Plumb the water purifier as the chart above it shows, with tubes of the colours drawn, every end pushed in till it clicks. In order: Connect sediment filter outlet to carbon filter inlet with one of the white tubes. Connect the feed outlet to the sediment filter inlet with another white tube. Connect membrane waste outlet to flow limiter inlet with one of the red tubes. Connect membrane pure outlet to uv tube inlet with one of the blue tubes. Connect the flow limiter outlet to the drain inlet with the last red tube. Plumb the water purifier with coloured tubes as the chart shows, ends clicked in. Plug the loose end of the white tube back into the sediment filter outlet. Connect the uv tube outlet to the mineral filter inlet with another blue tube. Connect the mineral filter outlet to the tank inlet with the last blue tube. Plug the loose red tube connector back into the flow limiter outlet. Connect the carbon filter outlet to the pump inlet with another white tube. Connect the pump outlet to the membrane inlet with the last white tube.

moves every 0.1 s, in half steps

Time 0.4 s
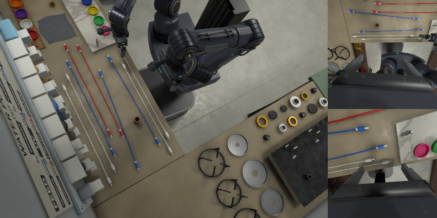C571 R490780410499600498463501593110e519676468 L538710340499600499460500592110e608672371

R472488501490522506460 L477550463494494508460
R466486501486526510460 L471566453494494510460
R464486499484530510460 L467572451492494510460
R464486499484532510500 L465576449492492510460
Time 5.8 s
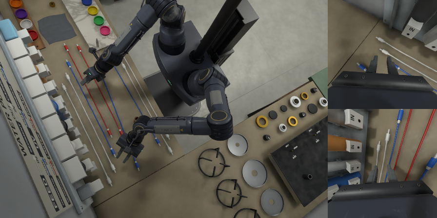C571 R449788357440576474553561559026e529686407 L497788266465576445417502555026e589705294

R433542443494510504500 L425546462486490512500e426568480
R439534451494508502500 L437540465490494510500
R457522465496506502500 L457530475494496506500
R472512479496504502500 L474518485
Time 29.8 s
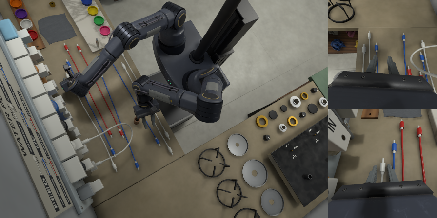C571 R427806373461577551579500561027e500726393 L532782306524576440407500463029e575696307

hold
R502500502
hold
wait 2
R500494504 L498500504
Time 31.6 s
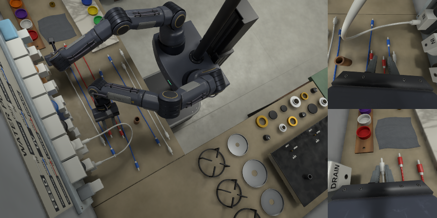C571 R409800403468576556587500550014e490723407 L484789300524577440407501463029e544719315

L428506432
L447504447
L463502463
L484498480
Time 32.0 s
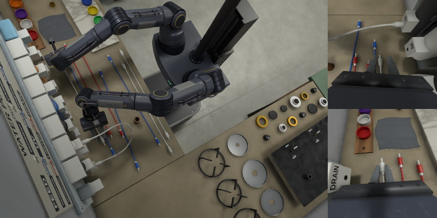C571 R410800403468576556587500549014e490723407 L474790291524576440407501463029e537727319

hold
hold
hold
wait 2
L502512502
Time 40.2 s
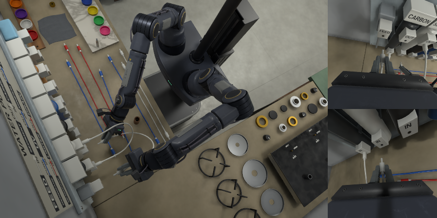C571 R479784287462566435457550576014e518705391 L499742252438576479451483586013e599687309

hold
R498498502 L500496502
R492498500 L494496500500502500500
R484500496 L486498494
R474500491500498498500 L474500487
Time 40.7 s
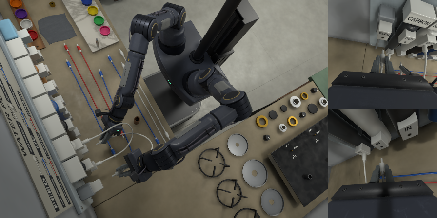C571 R477784286463566435457550576014e516707391 L497741251438576480452483586013e598688308

R462500485 L466500481
R458500483 L460498479
R462498483 L464498481
R470496485 L470496485500502502500
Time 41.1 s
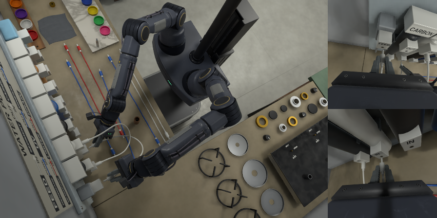C571 R469784282464567435457550575014e509714391 L489742246438576480452483586013e591693304

R474496489 L474496487
R476498489498502502500e484534492 L476496489498500504500
R474496487 L474496491
R470496487496502504500 L472496489496498506500
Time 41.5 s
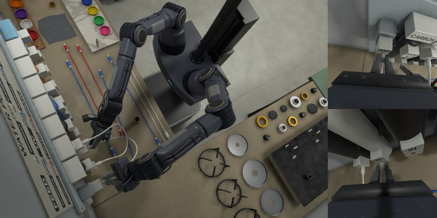C571 R466784281463567436458550576014e506720390 L486742244437575480452483586013e586696302

R468496485496502506500 L470496489
R466496485 L470496487
R470496487494502506500 L472494489496500506500
hold
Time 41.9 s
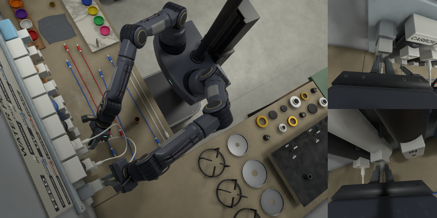C571 R465784280463567436457549576014e505723389 L485742243438576480452483586013e583699301

hold
R470496485
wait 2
R472496489496502502500 L486496496498500504500
R476494491496500500500 L498496504500500502500
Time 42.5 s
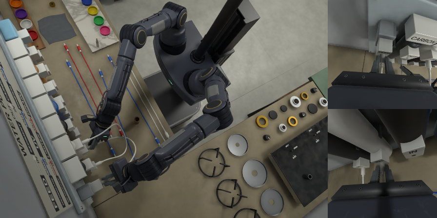C571 R465784280464568436458549576014e505723390 L485742243438576480452483586013e583698301

R474496491496498504500 L500496506
R472496491494500508500 L498496506500500500500
R470496491492504510500
R470496489492506512500
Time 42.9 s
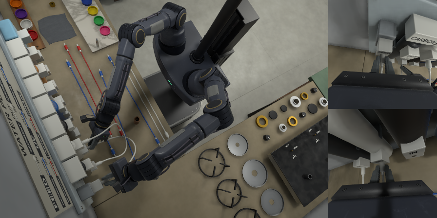C571 R465784280464567435457550575014e504722390 L485742243438576480452483586013e584697301

R470496489492508510500
R472496487494508506500
R472496489496506502500
R472496489498504500500
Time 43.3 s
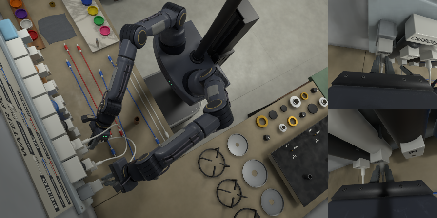C571 R465784280463567436458549577014e506721389 L485742243438576480452483586013e584697302

R470496487496502504500
R468496487492502506500
R468496487492502508500
hold
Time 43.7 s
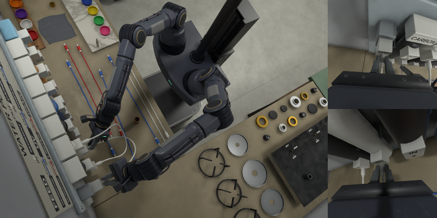C571 R465784280464568436458549576014e505722390 L485742243438576480452483586013e584697302

hold
R478496490494502506500 L502496506
R486496496496502504500
R496496502496500502500 L504496508
R504498506498500500500
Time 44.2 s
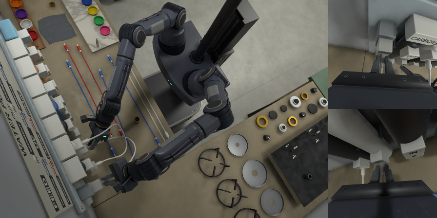C571 R465784280464567435457550576014e505721390 L485742243438576480452483586013e585697302

L504496508
R504498506
hold
hold
R504498506500500500512 L504496508500502500513
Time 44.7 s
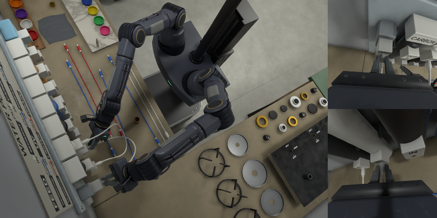C571 R465784280464567435457550575014e505720391 L485742243438575480452483586013e585696302

hold
hold
hold
hold
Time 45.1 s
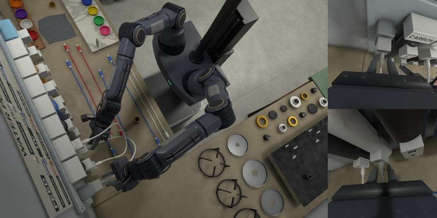C571 R465784281464567435457550575026e505720391 L486741244437575480453483586026e586696302

hold
hold
hold
hold
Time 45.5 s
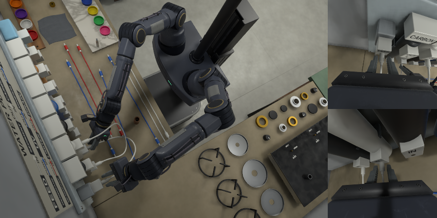C571 R465784280464567435457550575026e505720391 L485741244437576481453483586026e586696302

R502486514500502500500 L508484506500498500500
R499472528502504500500 L516468512500496500500
R491456554504510500500 L529446529500488498500
R480452576506518500500 L535432547498480498500
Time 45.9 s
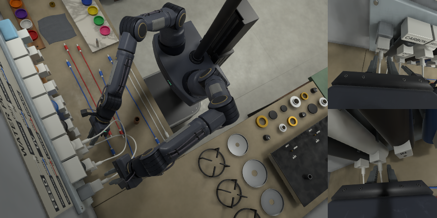C571 R464779287461568438461549578026e506714394 L489735247439576477448483584026e588693305

R466450595510526498500 L537428565498472496500
R456456603512530498500 L538436577498466496500
R452466603512532496500e501458544 L532452583500466496500
R450474605512532498500e499466542 L528462591500466496500
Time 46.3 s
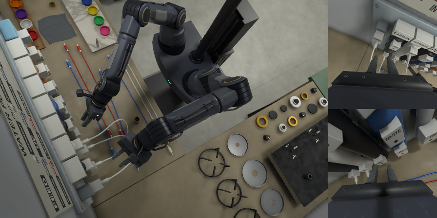C571 R456771305452573451477544587026e508701404 L495724260446577465432485572026e596681319

R448480605514534498500 L522478596500466496500
R446484607514534498500 L516490602498468496500
R444488611514536496500 L510502606498468496500
R445496613514536496500 L504514606500468496500
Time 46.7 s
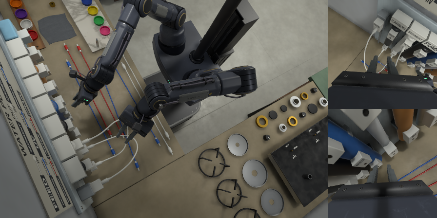C571 R443768330443578473503534594026e509696411 L499722283460578452415488552026e600677328

R444502611514536498500 L498530604500466496500e470496513
R446508611514536498500 L492544600500466496500
R447512613514536498500 L486558594500464496500
R451518615514536496500e482508516 L480568586500462496500
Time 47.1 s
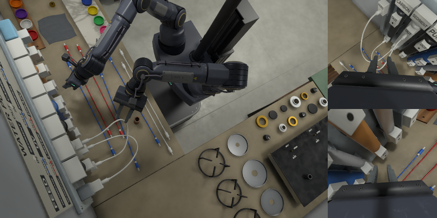C571 R432770352441581496528525593026e508694415 L497731303475578443405491530026e592676331

R455522615514538496500e480510514 L476580575500460494500
R459526613514538498500e480512508 L473586559498460496500
R465530615516538498500 L473598543498458496500
R471534615516538498500 L473604527500458496500
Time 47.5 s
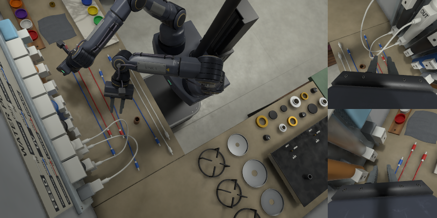C571 R424776376445581519552515584026e504696418 L491750314495578438400495501026e571681337

R477534613514538498500 L474606509500460496500
R482534610514536498500 L476606493498462496500
R490534608514536496500 L479606476498462496500
R494534604514536496500 L481604464500462496500
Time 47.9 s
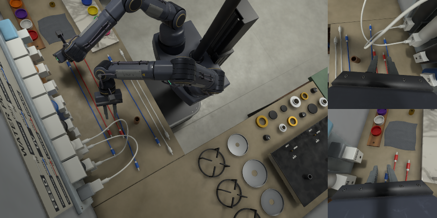C571 R420783398455580540572506569026e500699419 L486772311515577438404498474026e551693340

R498534596512534498500 L487596454500464496500
R500530586512528498500 L491586452500470496500
R504522570510522498500 L495566460500478498500e458566479
R503512544506514500500 L497540474500486500500
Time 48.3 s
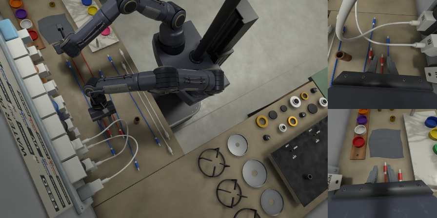C571 R419789413464577552583501556026e497703420 L484787303528577442410500456026e539708338

R505506524502508500500 L502518486
L502504496
hold
hold
L502498500
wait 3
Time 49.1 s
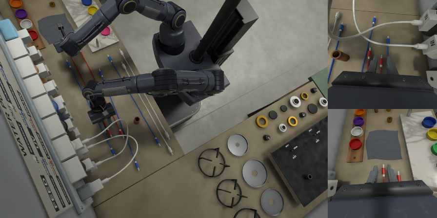C571 R420790416466577554585500553026e496703420 L484790302530577443411500454026e537711337

hold
R502498498 L502500498
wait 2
L504498500
hold
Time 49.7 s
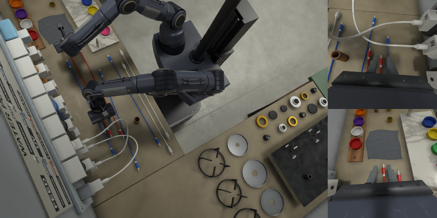C571 R420790415466577554585500553026e496703420 L484790301530577443411500454026e537711337

R502498500 L502500500
R504506500500502500500 L502508500500498500500
R504518500 L504520502
R504534500500506500500 L506536502498498500500
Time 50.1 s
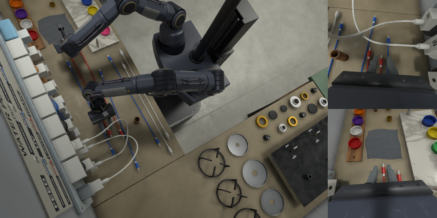C571 R420792415467577555585500552026e496704419 L484792301530577444412500453026e537712337

R504546500500506500500e480534488 L506548504500498500500
R504550500500506500500e480536488 L504550502500498500500
R504548502500504500500e482534488 L504546502
R504536502500504502500e488526488 L504538502500498500500
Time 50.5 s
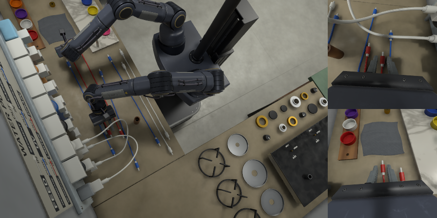C571 R420802415469577556587500549026e492710417 L484802302531576444412500452026e534717337

R504526500 L504526500
R502514500 L502516500
R502508500 L502508500
hold
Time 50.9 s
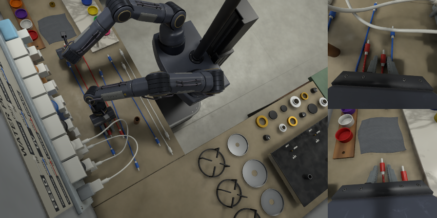C571 R420805415469577556588500548026e491713416 L484806302532576444413500451026e533719337

hold
R502498500500500500474 L502498502500500502474
hold
L502498500500500500500
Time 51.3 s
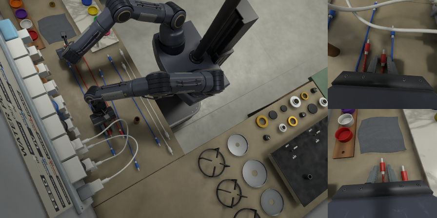C571 R420806415469577556588500548026e491713416 L484806302531577444413500451024e533719337

L502498500
hold
hold
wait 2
R500484498500496500500 L502484500500504502500
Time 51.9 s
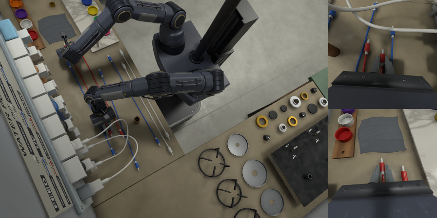C571 R420806415469577556588500548014e491713416 L484806302531577444413500451013e533719337

R496468496500492500500 L500468502500508502500
R490444486498484500500 L496446504500516504500
R486432478496476500500 L492434506502524506500
R483426468496468502500 L488426510502530508500
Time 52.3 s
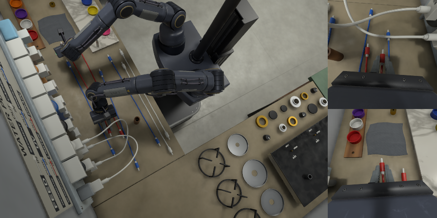C571 R418798413465577553584500555014e494707418 L484799302525577442409498459013e538711337

R483432464496462502500 L488428512502536508500e546440493
R487442458496460502500 L486434512502538508500
R495448454496460502500 L484438512504540510500
R505458448494460502500 L480444516504538510500
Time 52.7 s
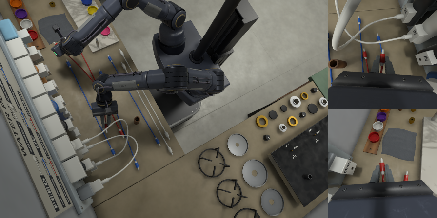C571 R415784405450578538564503577014e499699423 L480783305503580439401493486014e547699336

R511460442494460502500 L478444520502540510500
R521468434494460500500 L476448523502538510500
R528474425496460500500 L474450523502538510500
R534482423496462502500e512484510 L473458525502538510500
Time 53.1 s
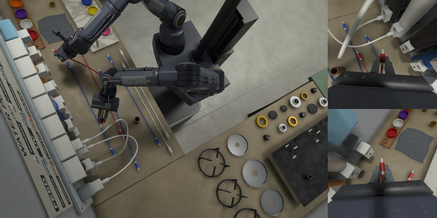C571 R418778391441579519540507592014e504693426 L475773309481580443402486513014e556691335

R538488423494462502500e510486510 L473462527502540510500
R540494427494460502500 L475470525504540510500
R542498431494460500500 L477476525504538510500
R544500429496460500500 L475482525504538510500
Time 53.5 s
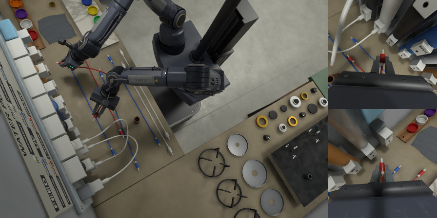C571 R426776376438578500513511599014e506690428 L469766314461579453410479539014e563687332

R546502429496460500500 L473482527502540510500
R546506429494460502500 L475486527502540510500
R548508427494460502500 L475488529502540510500
R546512429494460502500 L477492529504538510500
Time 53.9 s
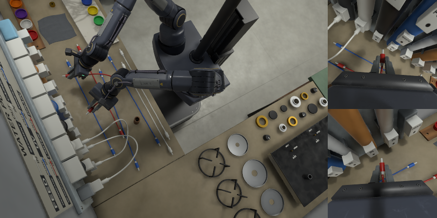C571 R435778361440577480485514598014e507689428 L463764320444577468426473562014e567687328

R545516433496460500500 L477492527504538510500
R545520437496462500500 L479494524502538508500
R547522437496466500500 L481496524502536508500e503520460
R539518449496474502500 L484496520502526508500e501520468
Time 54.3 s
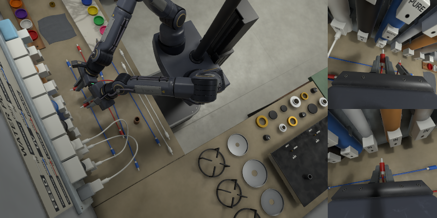C571 R444782347447576462459516590014e506691425 L458763325434573485447468578014e569689321

R527512463496482500500 L490496512502516506500
R516506482498490500500 L496496510
hold
L502498502500500500500
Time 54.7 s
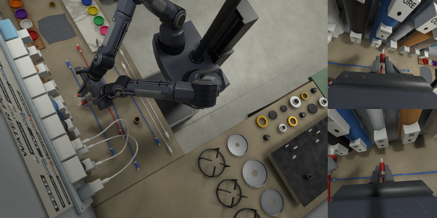C571 R448784342451575457452517586014e505692424 L457762327431572491454466582014e569691319

hold
hold
hold
hold
hold
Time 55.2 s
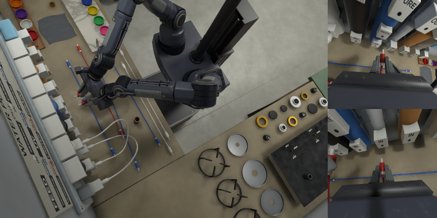C571 R448784342450576457452517586014e505692424 L457762326431572491454466582014e569691319

hold
L500500502
R494500498 L496500498
R486500496 L488500490500502500500
R472500491 L476502481
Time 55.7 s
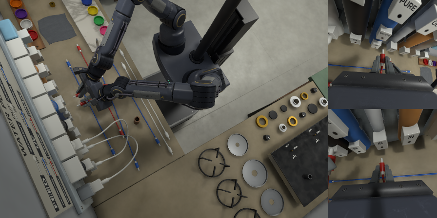C571 R446784342450576457452517586014e504693424 L455763325431572492454466582014e568692318

R464500487500500498500 L467504475500502500500
R462502485 L463502475
R464500485500500500500 L465500477
R470498485 L470498483
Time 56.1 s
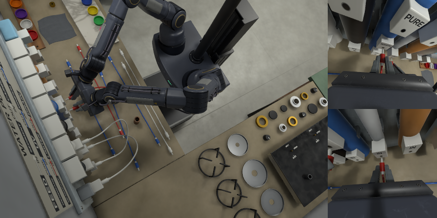C571 R438784338451576457452517586014e499699423 L447763320431572492455466582014e563697315

R474496487 L474498485498500502500
R476496487498500502500 L476498485498500504500
R474498487498502504500 L474498485498498504500
R472498487496502506500 L472498483498498506500
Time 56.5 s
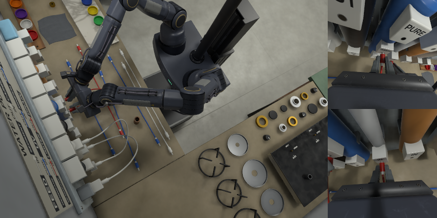C571 R435784336451576458452517586014e496703422 L445763318431572492455466582014e560700314

R468496485 L466496481496498508500
R468496485496500506500 L464496479
R470496485 L459496477
L464496479496496510500
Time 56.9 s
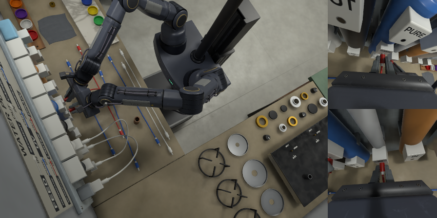C571 R434784336451576458452517586014e495705421 L444763318432573492455466583014e558702314

L464496479
hold
L464496479496498510500
hold
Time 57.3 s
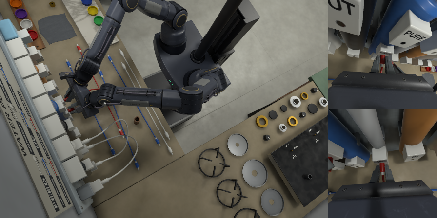C571 R433784336451576458452517586014e494705421 L443763317431572491454467582014e558702314

R470498485494502508500
hold
hold
R478498490496500506500 L480498488498498508500
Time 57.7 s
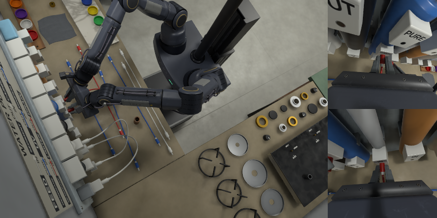C571 R433784336451576458452517586014e495705421 L443763317431572491454467582014e557703314

R488498494496500504500e500496506 L488500494498500506500
R496498500498500502500e500494508 L498500500500500504500
R504498504498500500500e504492506 L504500504500500502500
R504498504 L506500504
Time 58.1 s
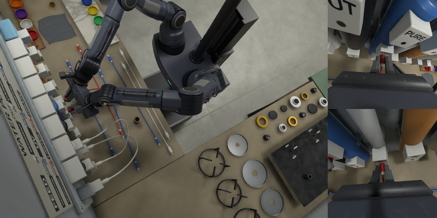C571 R433784336451576457452517586014e495703422 L443763317431572492455466582014e559701314

R504500504500500500500 L506500504500500500500
hold
hold
R504500504500500500512 L506500504500500500512
